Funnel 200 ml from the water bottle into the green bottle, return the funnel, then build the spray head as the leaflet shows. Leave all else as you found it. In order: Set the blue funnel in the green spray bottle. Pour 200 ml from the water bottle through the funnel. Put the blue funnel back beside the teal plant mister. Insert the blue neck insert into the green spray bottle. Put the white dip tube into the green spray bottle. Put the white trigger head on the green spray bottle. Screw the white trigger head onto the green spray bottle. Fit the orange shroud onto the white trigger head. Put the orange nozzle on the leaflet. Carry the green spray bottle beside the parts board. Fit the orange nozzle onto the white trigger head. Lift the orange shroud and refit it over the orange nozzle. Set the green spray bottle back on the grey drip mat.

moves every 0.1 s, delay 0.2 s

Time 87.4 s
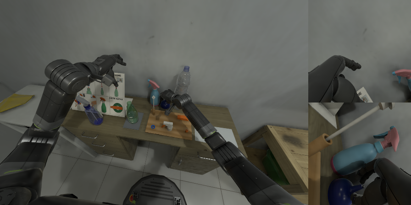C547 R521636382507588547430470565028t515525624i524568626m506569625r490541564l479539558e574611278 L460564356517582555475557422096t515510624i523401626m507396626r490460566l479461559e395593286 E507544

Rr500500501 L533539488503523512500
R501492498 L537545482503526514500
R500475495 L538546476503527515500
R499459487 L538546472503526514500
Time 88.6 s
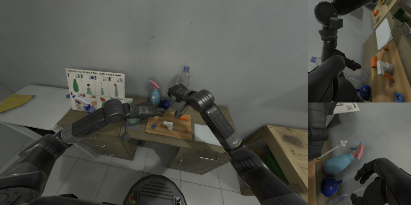C547 R534604355504587549438464570028t515525624i524568626m506568625r490540566l478539560e593611267 L502617327519588543402522499096t515510624i523401626m507396626r490460566l479461559e400601283 E507544

R553473466502513510500 L531538478502523512500
R556472474502515512500 L526531481502519510500
R557474486503516513500 L520523486501515508500
R557476495504517514500e513500476 L514517490501511505500
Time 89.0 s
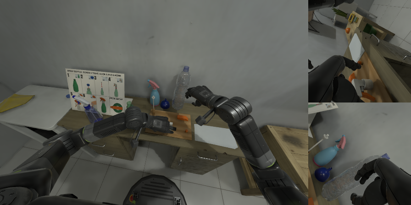C547 R555594342501586552457454578028t515525624i524568626m506568625r490540566l478539560e605611252 L515632318517590540405505530096t515510624i523401626m507396626r490460566l479461559e411604290 E507544

R551479498503517514500 L507508495
R542481496503516512500
R531483492503513509500 L499499500500500500500
R520488490502509507500
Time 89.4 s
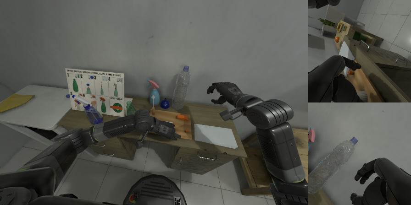C547 R575584340497583556485444582028t515525624i524568626m506568625r490540566l478539560e609611244 L519637316517590539408500540096t515510624i523401626m507396626r490460566l479461559e415605292 E507544

R510493493501505503500
hold
L499499500
R499499500500500500500
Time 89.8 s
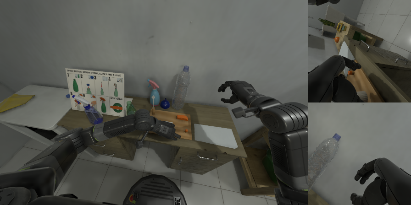C547 R581581338497582558496442581028t515525624i524568626m506568625r490540566l478539560e610612241 L519637316517591539408500540096t515510624i523401626m507396626r490460566l479461559e415605292 E507544

hold
hold
R498499500
L497500501
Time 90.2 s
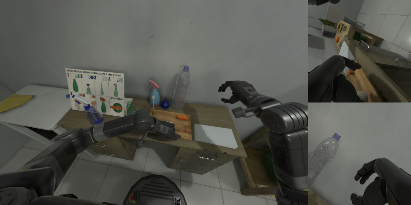C547 R581581338497582558496442581028t515525624i524568626m506568625r490540566l478539560e610612241 L519637316517591539408500540096t515510624i523401626m507396626r490460566l479461559e415605292 E507544

R497499500
R498499500
hold
hold
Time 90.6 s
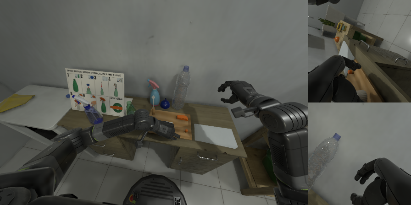C547 R581581338497582558496442581028t515525624i524568626m506568625r490540566l478539560e609612242 L518637316517591539408500540096t515510624i523401626m507396626r490460566l479461559e415605292 E507544

R499496499 L499496499
R499489499e504487497 L499489499e501490499
R499480499e506476495 L499480500e500479498
R499473499e506468495 L500473500e501472499
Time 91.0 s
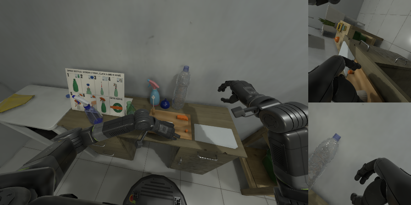C547 R580581338497582558496442582028t515525624i524568626m506568625r490540566l478539560e610611242 L518636316516591539408500540096t515510624i523401626m507396626r490460566l479461559e415604292 E507544

R499472499e506469498 L500472499e500471500
R499473500e505470498 L499474500e500473500
R499477500e504472497 L499477500e500474499
R499481500e503475495 L499481500e500477498
